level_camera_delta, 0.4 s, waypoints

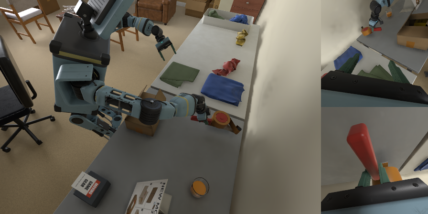R 324 836 567, 49 87 -6, 20 -5 98, 22. L 84 658 1018, 45 48 -75, -83 53 -16, 85. Base. Camera 905, 2 78 63, 100 -3 0

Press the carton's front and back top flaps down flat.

R481452470538537500478 L509501460502500510518 B500500500
